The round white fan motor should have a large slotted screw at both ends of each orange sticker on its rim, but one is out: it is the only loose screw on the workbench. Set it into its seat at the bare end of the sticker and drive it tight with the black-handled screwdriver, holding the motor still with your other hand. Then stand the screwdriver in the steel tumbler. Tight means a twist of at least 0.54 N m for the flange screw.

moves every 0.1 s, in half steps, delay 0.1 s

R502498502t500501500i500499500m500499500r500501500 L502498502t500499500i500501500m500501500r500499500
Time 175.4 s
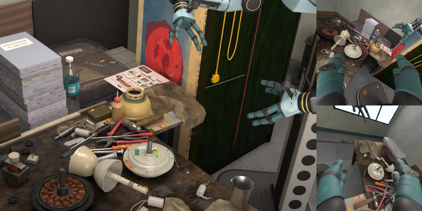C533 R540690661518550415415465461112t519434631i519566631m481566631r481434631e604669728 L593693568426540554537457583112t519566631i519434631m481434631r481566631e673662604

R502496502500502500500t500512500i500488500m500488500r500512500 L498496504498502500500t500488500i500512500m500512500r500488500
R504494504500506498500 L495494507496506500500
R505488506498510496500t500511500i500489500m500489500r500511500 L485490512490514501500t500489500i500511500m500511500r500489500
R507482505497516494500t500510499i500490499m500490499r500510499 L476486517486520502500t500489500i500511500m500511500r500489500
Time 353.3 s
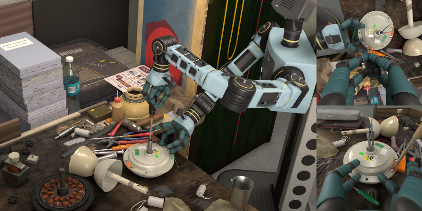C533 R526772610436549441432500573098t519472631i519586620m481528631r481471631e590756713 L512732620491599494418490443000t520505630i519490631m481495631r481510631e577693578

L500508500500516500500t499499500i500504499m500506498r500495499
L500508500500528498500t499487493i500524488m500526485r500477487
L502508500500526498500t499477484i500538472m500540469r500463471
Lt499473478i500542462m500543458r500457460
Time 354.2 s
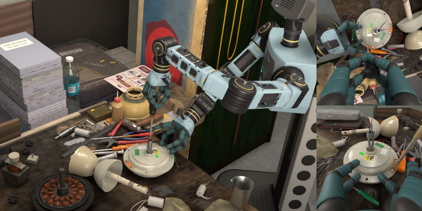C533 R526772610436549441432500573098t519472631i519586620m481528631r481471631e590756713 L512733620490599496411490455000t520501628i519492630m481497630r481507630e577694577

L502504498498524500500
L502504498498522498500e504496498
Lr500458461
hold
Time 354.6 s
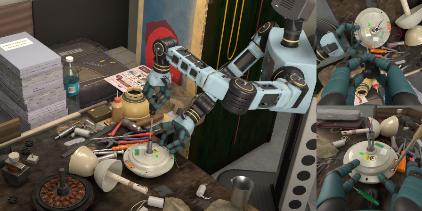C533 R526772610436549441432500573098t519472631i519586620m481528631r481471631e590756713 L513733620490599496407489465000t520500628i519492630m481498630r481507631e578693577

L500504502500502500500
hold
hold
L500504500500512498500
L500504500500522498500
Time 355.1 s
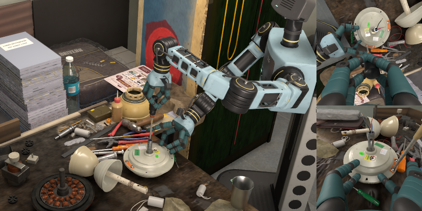C533 R526772610436549441432500573098t519472631i519586620m481528631r481471631e590756713 L512733620490599497407489466000t520500628i519492630m481498630r481507631e578693577

L502504500500522498500m500541460
L502504500
Li500542462
hold
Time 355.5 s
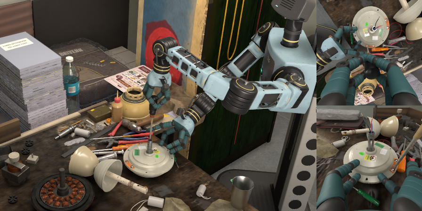C533 R526772610436549441432500573098t519472631i519586620m481528631r481471631e590756713 L513733620490599498404490476000t520500627i519492630m481499630r481508631e578693576

L500504500498502500500
hold
hold
L500504500500512498500
L500504500500520498500
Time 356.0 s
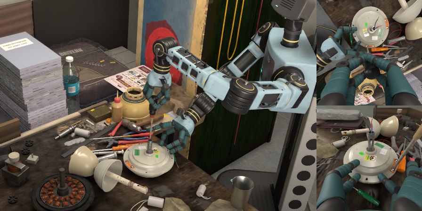C533 R526772610436549441432500573098t519472631i519586620m481528631r481471631e590756713 L512733620490599498404489476000t520500627i519492630m481499630r481508631e578693576

hold
L502504500498510500500
hold
hold
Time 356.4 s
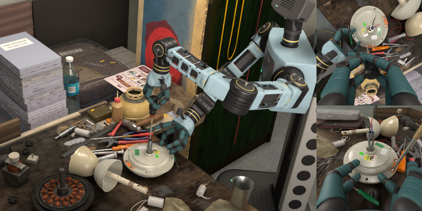C533 R526772610436549441432500573098t519472631i519586620m481528631r481471631e590756713 L512733620490599498402489484000t520500627i519492630m481499630r481508631e578694576

hold
L500504500500512498500
L500504500500520498500
L500504500500518500500
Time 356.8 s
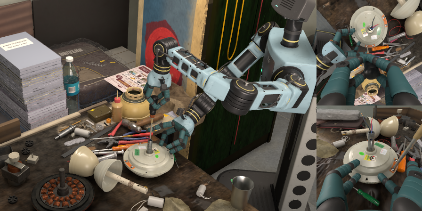C533 R526772610436549441432500573098t519472631i519586620m481528631r481471631e590756713 L512733620490599499401490489000t520500627i519492630m481499630r481508631e578694576

hold
hold
hold
L502502500498490498500
L502502502500476498500
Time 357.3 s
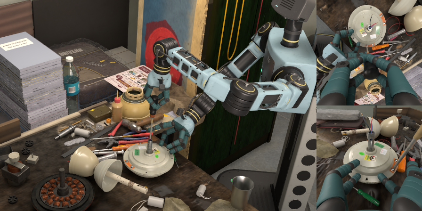C533 R526772610436549441432500573098t519472631i519586620m481528631r481471631e590756713 L512733620489599500401489492000t520500627i519492630m481499630r481508631e578694576

L500502502500464498500
L500502502500464500500
L500502500498474500500
hold
